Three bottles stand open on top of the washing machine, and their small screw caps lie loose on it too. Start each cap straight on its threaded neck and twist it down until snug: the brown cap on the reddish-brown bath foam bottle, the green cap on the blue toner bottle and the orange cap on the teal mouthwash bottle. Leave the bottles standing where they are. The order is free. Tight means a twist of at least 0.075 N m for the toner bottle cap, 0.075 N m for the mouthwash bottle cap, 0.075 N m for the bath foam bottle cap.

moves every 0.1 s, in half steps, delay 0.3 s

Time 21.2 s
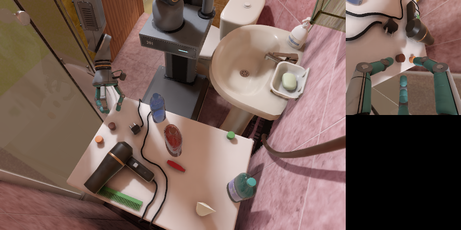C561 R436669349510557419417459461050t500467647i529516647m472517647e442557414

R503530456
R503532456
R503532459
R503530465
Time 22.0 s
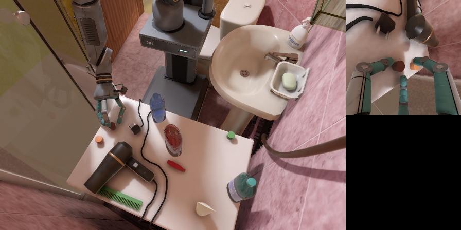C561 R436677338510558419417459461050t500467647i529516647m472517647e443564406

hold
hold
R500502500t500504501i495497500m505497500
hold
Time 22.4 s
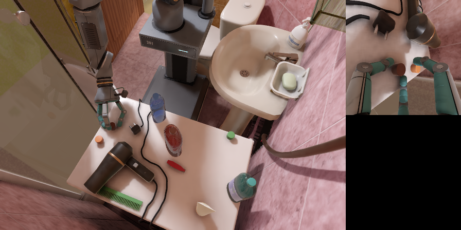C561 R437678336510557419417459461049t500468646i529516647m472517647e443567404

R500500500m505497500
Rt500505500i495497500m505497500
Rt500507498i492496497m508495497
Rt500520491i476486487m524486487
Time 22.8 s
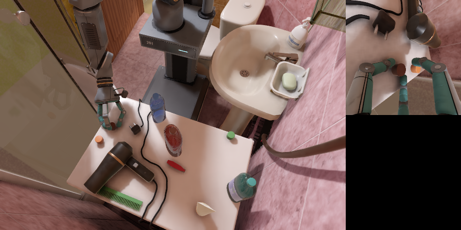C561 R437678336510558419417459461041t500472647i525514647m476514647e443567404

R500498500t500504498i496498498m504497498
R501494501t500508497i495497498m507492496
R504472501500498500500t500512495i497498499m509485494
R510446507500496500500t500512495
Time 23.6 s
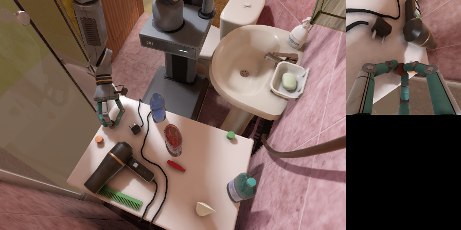C561 R438673336511557419418459460019t500477645i508504640m485514645e445564405

R556392592500454500500t500504498i506504503m500491498
R558398599500450500500t500503499i506504503m500494499
R562404606500446500500t500503499i505503502m501496499
R565410609501442499500t500502499i504502502m502498499
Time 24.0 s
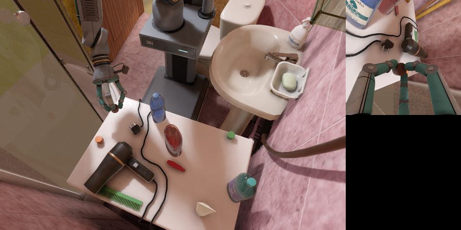C561 R444657344521557421424459450022t500477647i510506642m482512646e450549418

R572418610501440499500i503502501m502498499
R580424607501438499500
R594434590501438499500t500504499i500499500m504496498
R608444564501436499500t500506498i496497498m507495497
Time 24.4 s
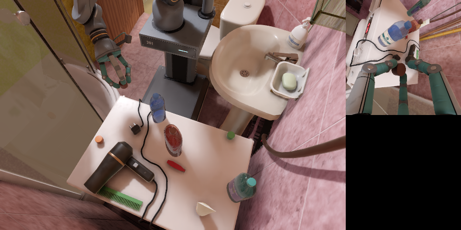C561 R455639362545557431444458429029t500476647i517510645m479512647e456538432

R609462504501436499500t500508497i494496497m509493496
R603478447501436499500t500507498
R587494395500436500500t500506498i498499500m506493497
R573502368500438500500t500504499i502501501m503493498
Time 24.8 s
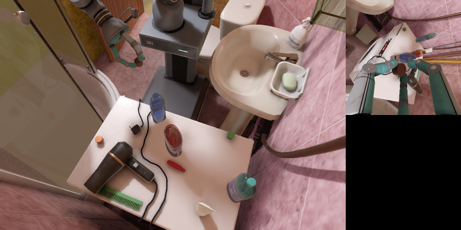C561 R471629376564557449470459414027t500477646i516509645m481512646e464531441

R560506353500442500500t500503499i504502502m501494499
R554510347500444500500i504503502m500495499
R553510346499448499500t500502499i504502502m501496499
R554512350499452499500i503502501m501497499
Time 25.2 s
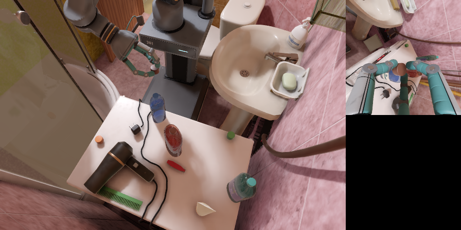C561 R484627361578558475501459409025t500477647i514508644m482512646e466536429

R555514364499460499500m502498499
R557518383499466499500t500502499
R554520414499474499500i499500500m503497499
R550520442499482499500t500504499i497499499m505495498
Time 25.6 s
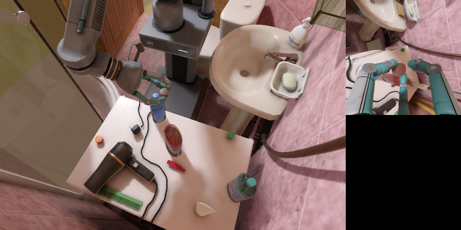C561 R493628338582558499527460413030t500476647i518510646m480512647e466551405

R535514469t500506498i495497498m507494497
hold
Rt500505498i499499499m505495497
Rt500503499i502501501m503495498
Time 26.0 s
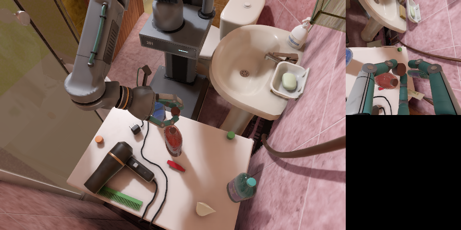C561 R501631324581558511540460418029t500476646i517510645m480512647e470568390

Rm501495499
Rt500502499i503502501m501496499
Ri503502501m500497499
R497502494t500502500
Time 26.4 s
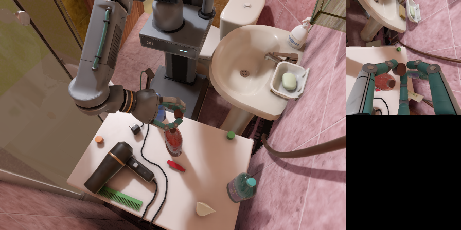C561 R503632323581557511540459418027t500477646i515509644m481513646e471570388

R494502489t500503499i499500500m504496498
R488504480t500506498i495497498m508494497
R484506474t500507497i494496497m509493496
R482512469t500506498i496498498m507494497
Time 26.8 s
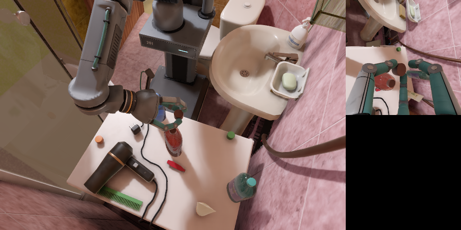C561 R503632323581557511540459418030t500476647i518511645m479512646e471570388

R484518468t500505498i500500501m503494498
R485520472t500503499i503502502m502494499
R488520478i504502502m500495499
R490520485t500502499m500496499
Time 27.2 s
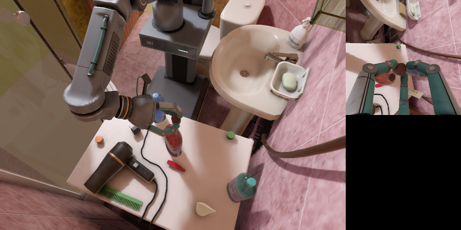C561 R500633318581557511540459418024t500477646i513508643m482513646e470575385

R494518489t500502500i503502501m501497499
R497516494
R499514499t500503499i501500500m504496498
R500514500m503497499
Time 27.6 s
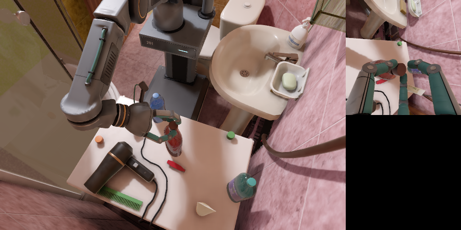C561 R498636315581557511540459418029t500476646i517510645m480512647e468583382

R499516501t500502499
R499520501i501501500m502497499
R499522501t500503499i499500500m503496499
hold
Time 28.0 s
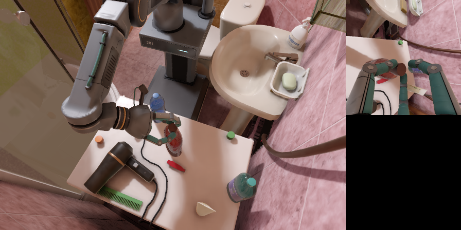C561 R498638314581557511540459418029t500476647i518510645m480512647e468585381

Rt500504499i498499499m505495498
R501506501m503495498
Rt500502499i500499500m502495499
Ri501501500m501496499
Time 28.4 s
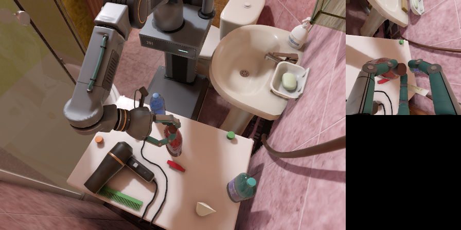C561 R498641314581557511540459418028t500477646i517510645m481513647e468586381

Rt500501500i502501501m500496500
Rt500504499i498499499m504493498
Rt500514494i485491492m517486490
Rt500526486i472484480m530478477
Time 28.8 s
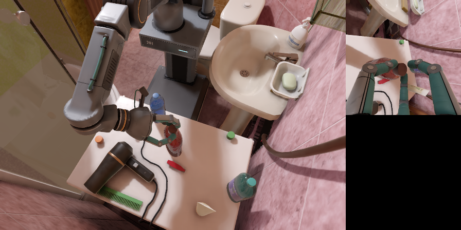C561 R498641314581557511540459418028t500477646i517510645m481513646e468586381

Rt500532480i468482473m537474467
Ri476487480
Ri478488482m535472467
Rt500530482
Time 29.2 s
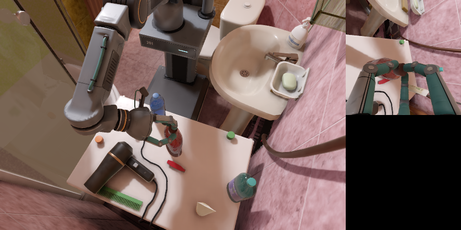C561 R498641314581557511540459418017t500480645i507504639m483514646e468586381

R500506500
R501506501499502501500
R501508501499514501500
R503510503500530500500
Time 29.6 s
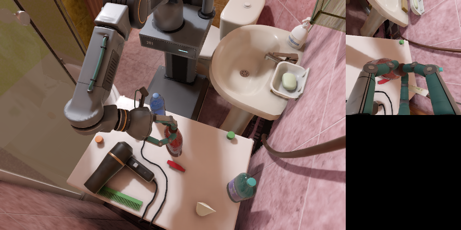C561 R498641314581557511540459418016t500480645i506504639m483514646e468586381

R502510504500546500500m534471467
R502510507500556500500
R502510507500562503500
R502510507500564503500
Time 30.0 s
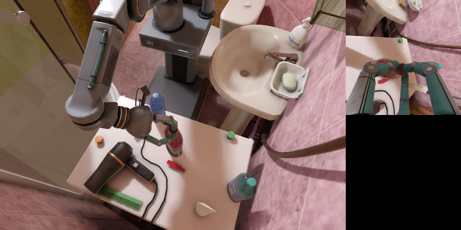C561 R498641314582557504532459415017t500480645i506504639m484514646e467582383

R502510507500564503500m534470467
R502510507500564503500
R503510508501566501500
R503510508501566501500
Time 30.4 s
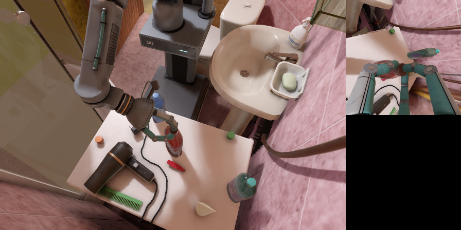C561 R498641314579557477503459409017t500480645i506504639m483514646e468566391

R504510507501566501500i477489482m533469467
R504510507501566501500
R503510506501566501500
R503510506501566501500
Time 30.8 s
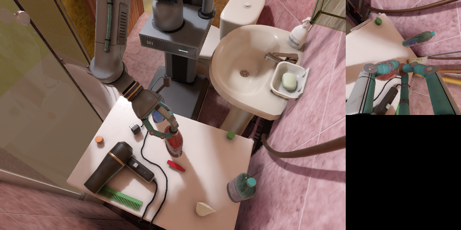C561 R498641314568556454475458413016t500480645i506504639m483514646e472554400

R503510506503564503500i478490482m533468466
R503510506503562503500
R503510506503558500500
R503510506503554500500
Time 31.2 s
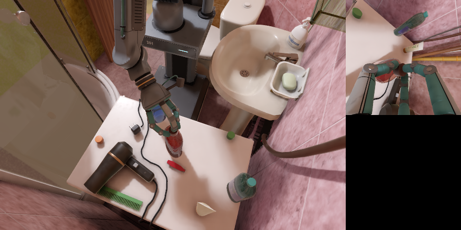C561 R498641314545556430443458429016t500480645i506503639m483513646e479547406

R503510506503550500500
R503510506503548500500
R504510504503546500500
R504510504503544500500i478491483m533467466
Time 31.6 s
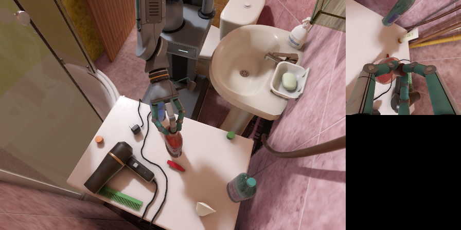C561 R498641314522556420424459450016t500480645i506503639m483513646e487543410

R503510503503544500500
R503510503501544501500
R503510503501544501500
R503510503503546500500
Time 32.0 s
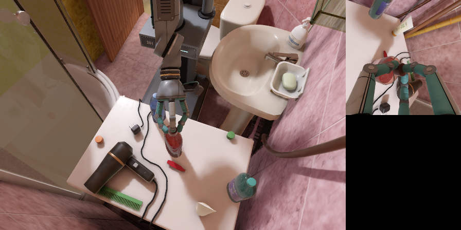C561 R498641314502556417414459470016t500480645i506504639m483513646e494542411

R503510503503548500500
R503510503503550500500t500530481i478492483m532467466
R504510501501552499500
R504510501501556499500
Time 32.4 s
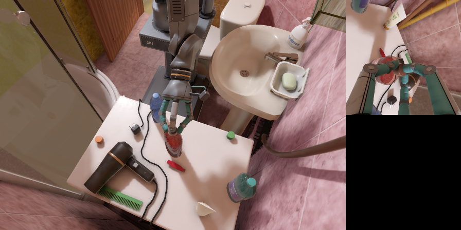C561 R498641314482556419409459491016t500480645i506503639m483513646e501543411

R503510500501560499500
R503510500503562500500
R503510500503560500500t500531481i478493484m532466466
R504510501503554500500
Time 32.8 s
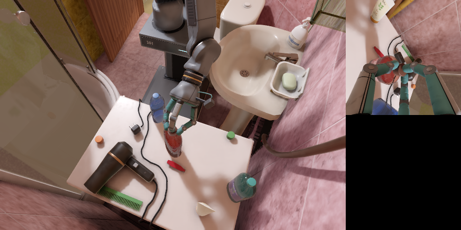C561 R498641314461556427410459517016t500480645i506503639m483513646e508545409

R503510503501538499500
hold
hold
hold
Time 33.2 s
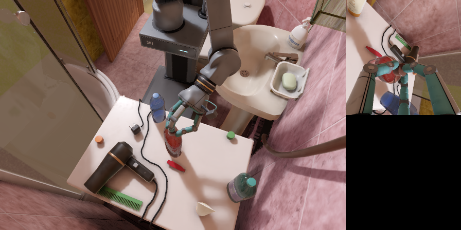C561 R498641314440556443420459543016t500480645i506504639m483513646e515551404

Ri478494485m531465466
hold
Rt500524487i484494489m529471473
R499506501t500509497i494498497m510490495
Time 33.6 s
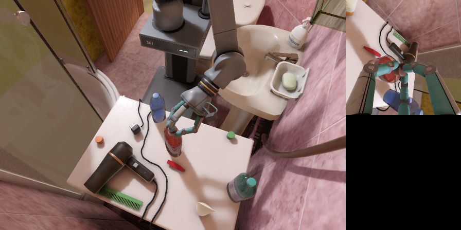C561 R498641314437556447422459548016t500480645i506504639m483513646e517553402

R497502500t500499500i501500500m499500500
R497500500t500497500i503502500m497501500
R496496502501496499500t500495500i504503501m496502500
R496494502500480500500t500491500i514508505m492502500
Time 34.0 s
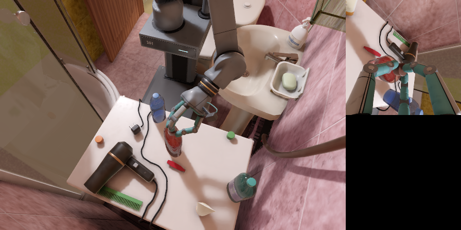C561 R498641314437557447422459548018t500479646i506504639m483514646e517554402

R494494503500460500500t500490501i515509506m492501500
R494498503500440500500t500495501i514508505m494500500
R496500504500428500500i509505503
R496502507500426500500i506503502
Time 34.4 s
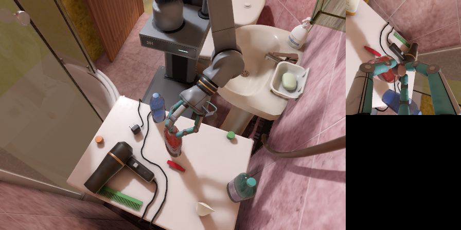C561 R498641314439557445421459546028t500474646i511507641m479516646e516552403

R497504509501428499500t500501500
R497504506503434500500
R497504506503438500500
R497502503501440501500
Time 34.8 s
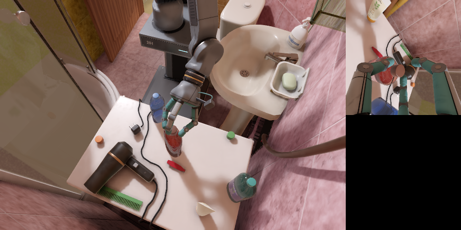C561 R498640313464556425410459513046t500469647i525515646m473516646e509546409

R496502504500442500500
R496502502500444500500
R496502502500444500500
R497504500501442501500
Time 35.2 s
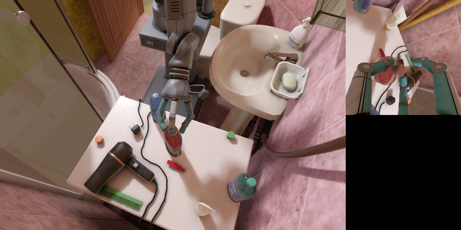C561 R498640314487557419410459485046t500469647i526515646m473516646e500542412

R499504501501440501500
R497502500503434500500
R496502502501426499500
R496504502501420499500
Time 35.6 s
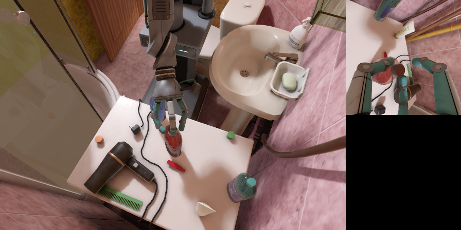C561 R498640313515557419421458456046t500469647i526515646m473516646e491542411

R494506503503414500500
R494506503501410501500
R493506502501410501500
R494506500501410501500
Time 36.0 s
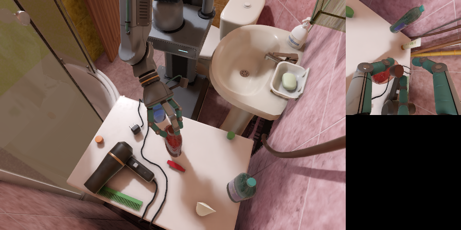C561 R499640313545556431443458429046t500469647i526515646m473516646e482545408

R494506500501410501500
R496506499501410501500
R496506499501412501500
R496504499501418501500
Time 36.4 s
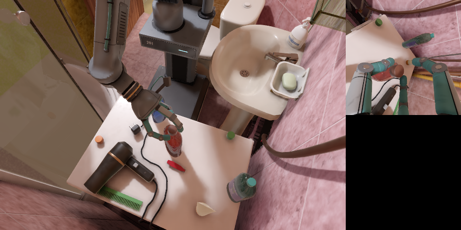C561 R499640313572557460483458411046t500469647i526515646m473516646e472555400

R497504500500428500500
R497504500500450500500
hold
hold
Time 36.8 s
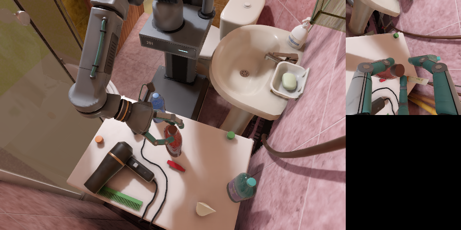C561 R499640314582557493521459411046t500469647i526515646m473516646e468573387

hold
hold
hold
Rt500505500i496498500m504498500
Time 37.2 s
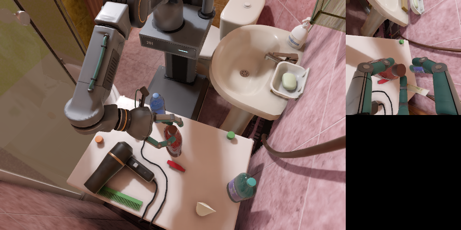C561 R498641314581558511540459418046t500469647i526515646m473516646e468585381

R500502500
Rt500505500i496498500
Rt500505500i496498500m504498500
R499502501500498500500t500505500i496498500m504498500
